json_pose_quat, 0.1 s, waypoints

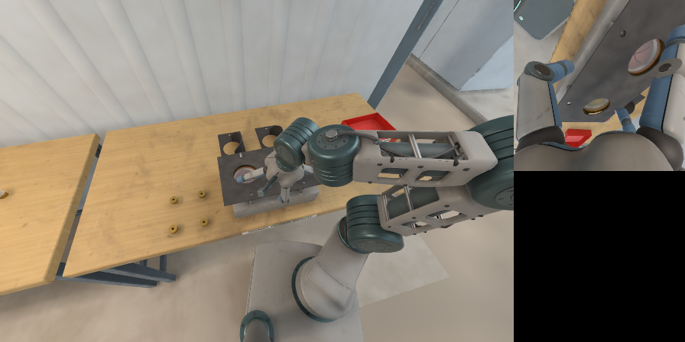R 340 144 182, 30 7 -95, 93 22 31, 114, tips 0 -68 158, 124 0 138, 0 66 158, -124 0 138. Base. Head 7 55. Camera 11 172 686, 56 7 -82, 13 -99 0
{"arm": {"position": [0.340, 0.144, 0.182], "rotation": [0.098, 0.614, 0.774, 0.120], "gripper": 0.114, "thumb": [0.000, -0.068, 0.158], "index": [0.124, 0.000, 0.138], "middle": [0.000, 0.066, 0.158], "ring": [-0.124, 0.000, 0.138]}, "base": [0.000, 0.000, 0.000], "head": [0.131, 0.966]}

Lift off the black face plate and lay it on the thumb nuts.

{"arm": {"position": [0.365, 0.154, 0.186], "rotation": [0.098, 0.767, 0.632, 0.052], "gripper": 0.125, "thumb": [0.000, -0.071, 0.158], "middle": [0.000, 0.072, 0.158]}, "base": [0.000, 0.000, 0.001], "head": [0.129, 0.965]}
